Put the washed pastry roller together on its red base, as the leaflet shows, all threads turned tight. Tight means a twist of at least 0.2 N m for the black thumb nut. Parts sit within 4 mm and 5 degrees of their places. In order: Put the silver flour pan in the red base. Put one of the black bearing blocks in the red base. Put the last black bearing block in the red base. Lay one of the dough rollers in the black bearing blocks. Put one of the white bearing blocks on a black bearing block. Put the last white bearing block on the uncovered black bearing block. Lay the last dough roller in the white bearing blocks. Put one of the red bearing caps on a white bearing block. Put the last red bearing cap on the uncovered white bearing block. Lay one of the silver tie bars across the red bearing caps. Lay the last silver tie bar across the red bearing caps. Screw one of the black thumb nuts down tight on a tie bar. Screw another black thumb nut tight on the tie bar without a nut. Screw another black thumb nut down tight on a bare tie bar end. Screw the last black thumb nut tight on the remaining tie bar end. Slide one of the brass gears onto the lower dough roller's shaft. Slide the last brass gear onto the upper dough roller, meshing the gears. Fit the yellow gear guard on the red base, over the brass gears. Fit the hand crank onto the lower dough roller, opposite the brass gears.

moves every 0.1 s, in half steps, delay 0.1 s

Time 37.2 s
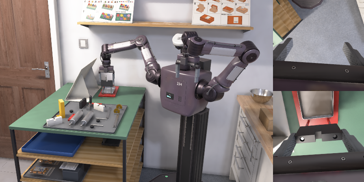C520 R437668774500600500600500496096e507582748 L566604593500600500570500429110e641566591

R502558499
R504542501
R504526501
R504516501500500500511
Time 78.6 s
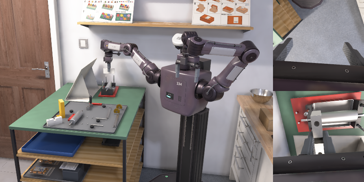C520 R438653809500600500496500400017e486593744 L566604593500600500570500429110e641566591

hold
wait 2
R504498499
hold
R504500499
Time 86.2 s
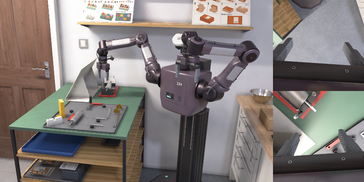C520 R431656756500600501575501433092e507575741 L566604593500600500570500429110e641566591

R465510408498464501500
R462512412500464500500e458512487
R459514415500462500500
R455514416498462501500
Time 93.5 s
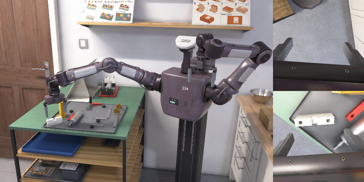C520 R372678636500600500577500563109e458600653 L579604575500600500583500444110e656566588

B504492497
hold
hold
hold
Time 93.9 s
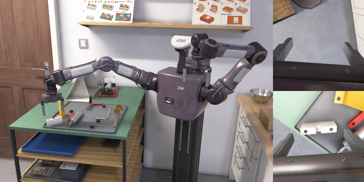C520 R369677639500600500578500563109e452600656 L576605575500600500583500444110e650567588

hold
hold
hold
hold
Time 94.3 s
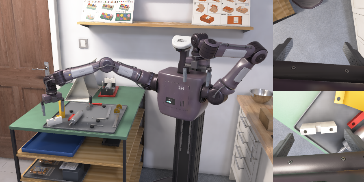C520 R368678639500600500578500563109e452601655 L574604575500600500583500444110e649566588

hold
hold
hold
hold
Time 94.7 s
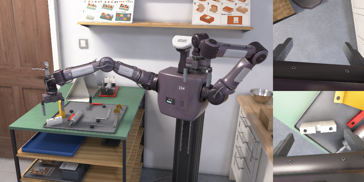C520 R369677639500600500578500563109e452600656 L575604575500600500583500444110e650566588

R504506499
R505514496
R505526496
R504538499
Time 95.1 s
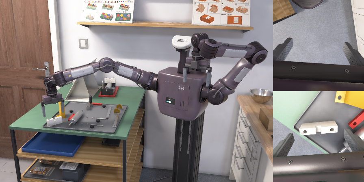C520 R369680638500600500578500563109e452601655 L575604575500600500583500444110e649566588

R504540499
R503534501
R504522501
R504512501500500500460
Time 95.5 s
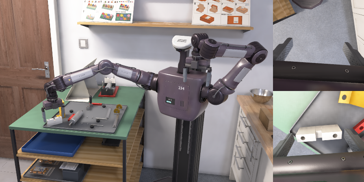C520 R369689638500600500578500563109e451605656 L575604575500600500583500444110e649566588

R504506499500500500460
R503502501500500500460
R503500501
hold
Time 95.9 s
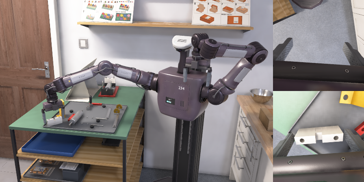C520 R369691638500600500578500563108e450606656 L575604575500600500583500444110e649566588

R504498501498500501460
R504498501498500501490
R504498501500500500490
R503498501500500500490
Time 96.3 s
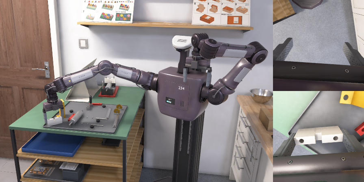C520 R369691638500600500578500563095e450606656 L575604575500600500583500444110e649566588

hold
hold
R503498501501500502500
hold
hold
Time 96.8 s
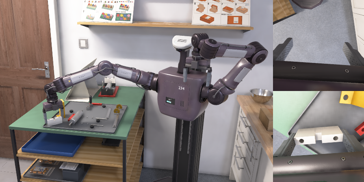C520 R369691638500600500578500563095e450606656 L575604575500600500583500444110e649566588

hold
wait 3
R503486503
R503472503
R508446506
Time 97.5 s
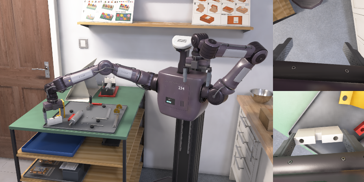C520 R369689638500600500578500563095e450606656 L575604575500600500583500444110e649566588

R515426512
R527416525
R539418540
R541432547
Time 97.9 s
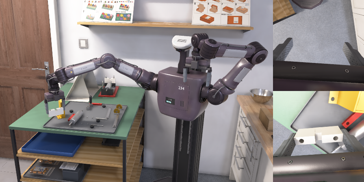C520 R372674642499600500578501563095e454596659 L575605575500600500583500444110e650566588

R543446551499502498500
R548454560501508497500
R553456569502510499500
R557458576500512500500
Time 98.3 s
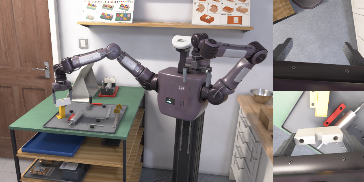C520 R382662655500600500580500560095e461583669 L575604575500600500583500444110e649566588

R561462581500514500500e538472568
R558468586502514499500e531488574
R557474588501514497500e530498576
R555480589501516497500
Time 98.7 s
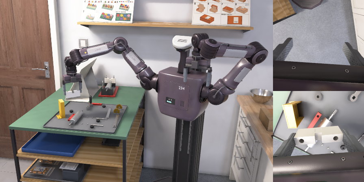C520 R394655673499600499586501551095e471576686 L575604575500600500583500444110e649566588

R553482590502516499500
R550482591502516499500
R549484595502516499500
R547488596500516500500
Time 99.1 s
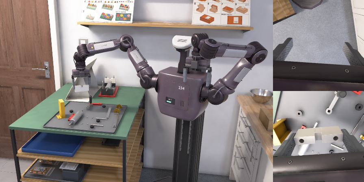C520 R405651693500600500591500541095e480575700 L575604575500600500583500444110e649566587

R545492595500516500500
R541492596502516499500
R539494597502516499500
R537494597500516500500
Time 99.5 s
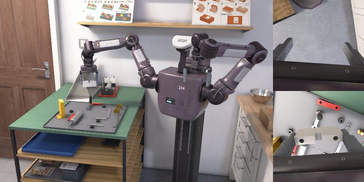C520 R414650715500600500596500529095e490574708 L575604575500600500583500444110e649566587

R537496597500516500500e520496508
R538498599500516500500e514496504
R536500600502516499500e505504509
R533500599502516499500
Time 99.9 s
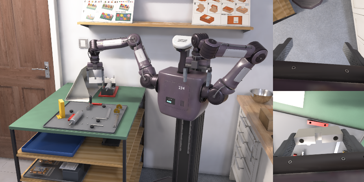C520 R421650737500600499599500517095e495574711 L575604575500600500583500444110e649566587

R533502597500518500500
R529504593501516502500
R529504587503516501500
R526504571502514499500
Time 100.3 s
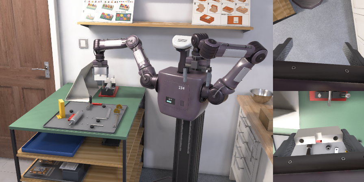C520 R428651758500600499600500504095e493577714 L575604575500600500583500444110e649566587

R521502556500510500500
R515502537500508500500
R511500520
R507500508502502499500
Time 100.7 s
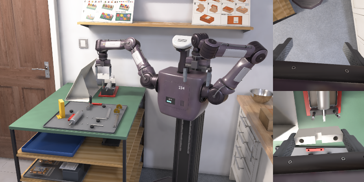C520 R431652769500600499600500496095e490580716 L575604575500600500583500444110e649566587

hold
R502498499
hold
R504498501
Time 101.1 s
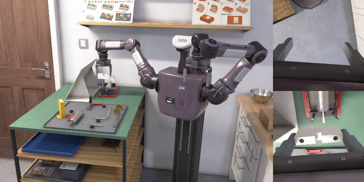C520 R432652770500600500600500496095e490580716 L575604575500600500583500444110e649566587

R511502507
R520504514
R523512520
R526518521499500503500
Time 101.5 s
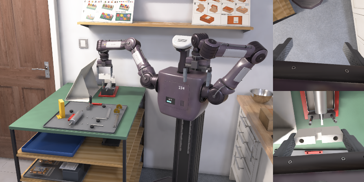C520 R434653772500600500600500496095e491580717 L575604575500600500583500444110e649566587

R517520513
R508518504
R503516501
R502512499
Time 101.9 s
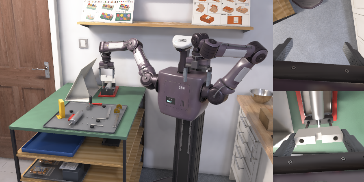C520 R437658774499600499600501496095e494582720 L575604575500600500583500444110e649566587

R502506499
hold
hold
R502504499
R502510499
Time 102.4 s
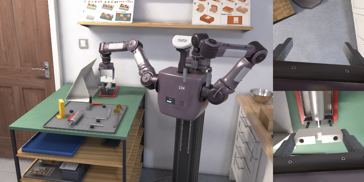C520 R437660774500600500600500496095e494583721 L575604575500600500583500444110e649566587

R502512499
R503510501
hold
hold
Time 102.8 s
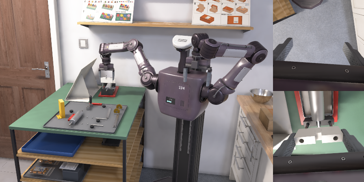C520 R437662774500600499600500496095e495584722 L575604575500600500583500444110e649566587

R502506499500500500500
hold
hold
R502504499503500497500
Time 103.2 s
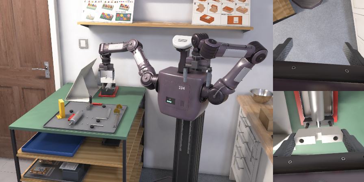C520 R437662774500600500600500495095e494584722 L575604575500600500583500444110e649566587

R502504499507500496500
R502498499507500502500
R504496499503500509500
R504496501498500511500
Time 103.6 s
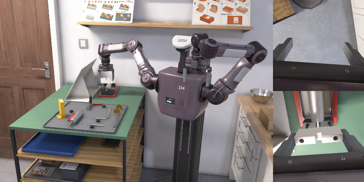C520 R437663774502600504600498495095e495583722 L575604575500600500583500444110e649566587

R505496503494500508500
R503498503491500503500
R501498502489500499500
R501498502494500494500
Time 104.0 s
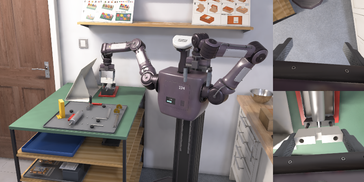C520 R437662774496600499600504496095e499584724 L575604575500600500583500444110e649566587

R501498502497500491500
R500498500503502491500 L504500499
R500498500508502491500
R502500499506500500500
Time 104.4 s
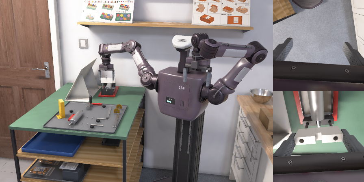C520 R437662774502600496600498495095e491585721 L575604575500600500583500444110e649566587

R503500501505500509500
hold
hold
R503498501
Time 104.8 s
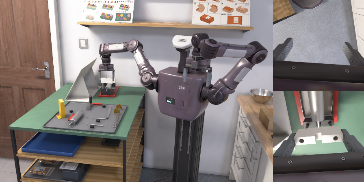C520 R437663774500600500600500495095e495584722 L575604575500600500583500444110e649566587

hold
R502500499
R502506499
R503516501
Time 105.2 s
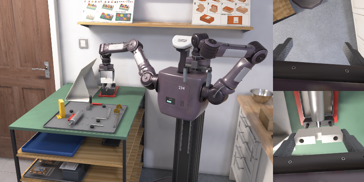C520 R437663774500600500600500495095e495584722 L575604575500600500583500444110e649566587

R503530501
R503540501
R503538501
R503532501
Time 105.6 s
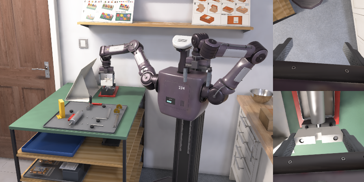C520 R437669774500600500600500495095e496587725 L575604575500600500583500444110e649566587

R503522501
R503514501500500500512
R503506501
hold
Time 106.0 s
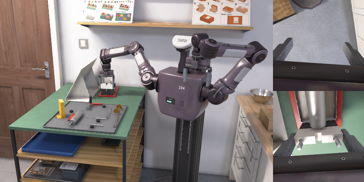C520 R437675774500600500600500496095e496589727 L575604575500600500583500444110e649566587

hold
hold
hold
hold
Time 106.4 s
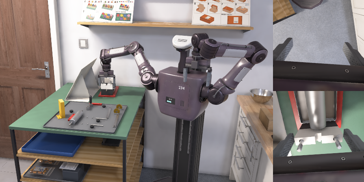C520 R437675775500600500600500495107e496589727 L575604575500600500583500444110e649566587

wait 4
R501500497
hold
hold
hold
R504486499
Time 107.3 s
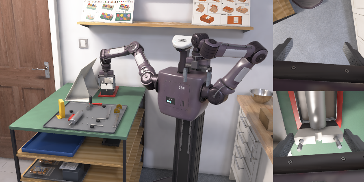C520 R436675774500600500600500495107e496589727 L575604575500600500583500444110e649566587

R504474499
R501466496
R499464492
R496466482
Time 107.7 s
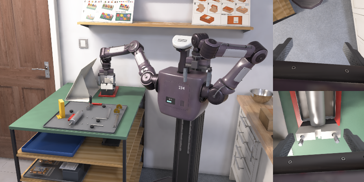C520 R437671774500600500600500495107e496587725 L575604575500600500583500444110e649566587

R490470470500502500500
R484472453
R478476434
R470484417500502500500
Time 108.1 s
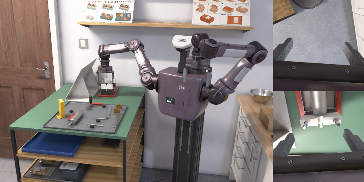C520 R434664767500600500600500494107e497583722 L575604575500600500583500444110e649566587

R466490406500502500460
R465496402498502501460
R467502401498502501460
R467506401498502501460
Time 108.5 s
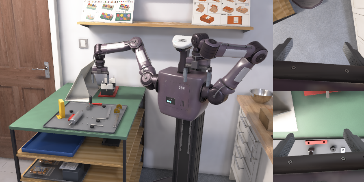C520 R426662747500600500600500493100e498581721 L575604575500600500583500444110e649566587

R467508401500502500470
R465510402
R465514402
R467516403498502501500
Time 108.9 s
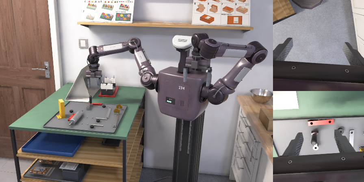C520 R418664725500600500600500492062e493582720 L575604575500600500583500444110e649566587

R470516405e461504477
R470518405500502500500e456502470
R471520402500502500500e451512472
R471522402498502501500e451516472
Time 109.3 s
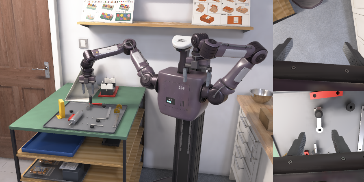C520 R411668703500600501600500490056e484583715 L575604575500600500583500444110e649566587

R472524404498502501500e451508462
R474524403498502501500e451508455
R478526402500502500500
R481524407
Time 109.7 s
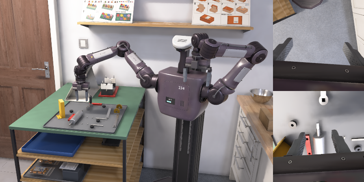C520 R404674681500600500599500489056e473586707 L575604575500600500583500444110e649566588

R486522414499502503500
R490518427
R495512442498502501500
R497508461
